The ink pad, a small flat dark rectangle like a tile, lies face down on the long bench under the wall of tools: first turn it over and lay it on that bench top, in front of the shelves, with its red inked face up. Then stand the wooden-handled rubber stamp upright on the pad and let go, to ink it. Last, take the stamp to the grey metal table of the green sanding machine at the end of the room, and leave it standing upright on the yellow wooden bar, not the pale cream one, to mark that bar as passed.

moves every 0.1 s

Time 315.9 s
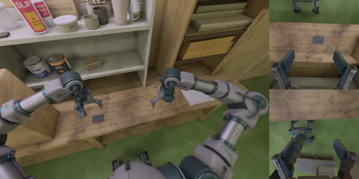C552 R540634329500600500597501526096e616592305 L442629318500600500403500475096e382587266 E486551

R500498499 L499499499
B504497500
L500499498 B515489501
R500500500 L501499500 B527479502
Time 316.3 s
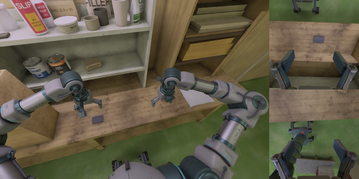C551 R541633330500600500597500526096e617592306 L442629319501600501403501475096e383587267 E486551

B533474503
B532474502
B525481501
B512492501
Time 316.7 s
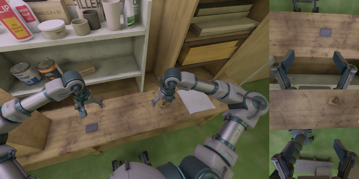C552 R540635328499600499597501526096e614593301 L441629317499600499403499475096e380586263 E486551

hold
hold
hold
hold
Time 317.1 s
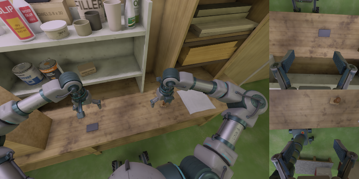C552 R539634329500600500597500526096e615592306 L441629318501600500403501475096e381587266 E486551

hold
hold
hold
hold
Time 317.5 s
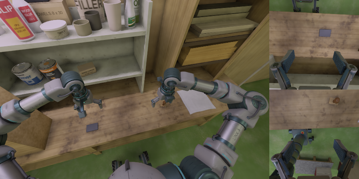C552 R540634329499600499597501526096e616592305 L442629318500600500403500475096e382587266 E486551

hold
L497504499500496500492
L494510498500491500500
L492516497500487500500
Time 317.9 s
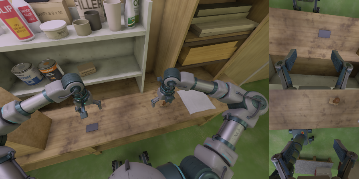C552 R540634329499600499597501526096e616592305 L440632317500600500406500467088e381588266 E486551

L490521498501483500500
L490523498500481500500
L490523498500481500500
L490523498500481500500
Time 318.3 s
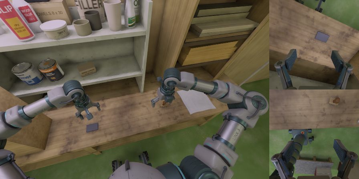C552 R540634329500600499597501526096e616592305 L436643317500600500419499442088e378592264 E486551

L490523498501481500500
L490523498501481500500e494507495
L490523498500481499500
L490523498500481500500
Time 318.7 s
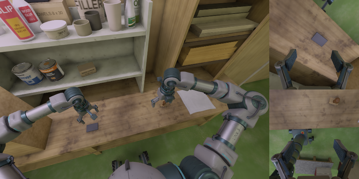C552 R540635329500600499597501526096e616592305 L432654317500600500438500421088e375596262 E486551

L490523498500481500500
L490523498501481500500
L490523497500482500500
L490523498500482500500
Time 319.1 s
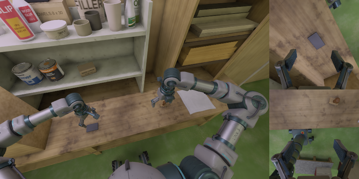C552 R540635329500600499597501526096e616592305 L428664316500600499463500407088e373601260 E486551

L490523498501481500500
L491523498501481500500
L491523498500481500500
L490523499500481500500e498509499
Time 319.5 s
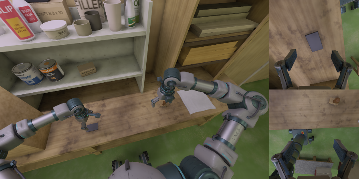C552 R540635329500600499597501526096e616592305 L424675316500600499491499400088e371606258 E486551

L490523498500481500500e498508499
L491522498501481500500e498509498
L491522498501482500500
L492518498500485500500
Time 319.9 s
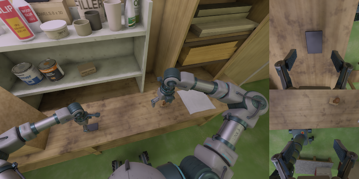C552 R540634329500600499597501526096e616592305 L420685315500600500518500402088e370609257 E486551

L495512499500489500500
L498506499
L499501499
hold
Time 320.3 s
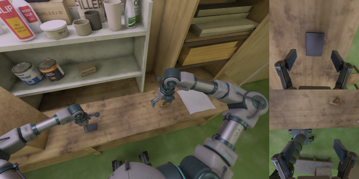C552 R540634329500600499597501526096e616592305 L419688315500600500525500403088e370611257 E486551

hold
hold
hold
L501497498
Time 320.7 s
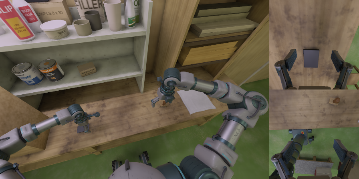C552 R540634329500600499597501526096e616592305 L419688315500600500525500403088e370611257 E486551

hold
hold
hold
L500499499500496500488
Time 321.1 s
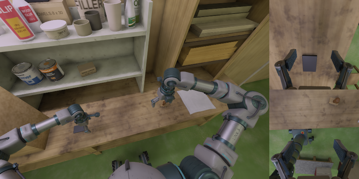C552 R540634329500600499597501526096e616592305 L420688315500600500525500403088e370611257 E486551

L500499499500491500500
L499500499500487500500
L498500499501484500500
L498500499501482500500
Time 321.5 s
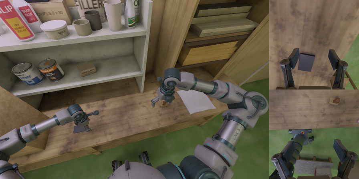C552 R540634329500600499597501526096e616592305 L419688315500600500545500411076e369611256 E486551

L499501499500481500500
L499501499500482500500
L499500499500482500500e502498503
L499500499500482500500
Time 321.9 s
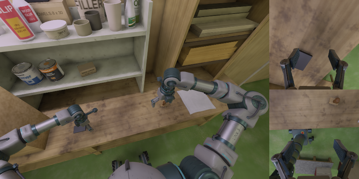C552 R540635329500600499597501526096e616592305 L418689315500600500568500426076e369612256 E486551

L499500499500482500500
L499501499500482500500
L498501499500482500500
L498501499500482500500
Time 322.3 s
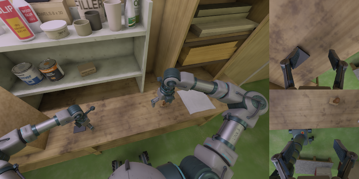C552 R540635329500600499597501526096e616592305 L418690315500600500585500447076e369612256 E486551

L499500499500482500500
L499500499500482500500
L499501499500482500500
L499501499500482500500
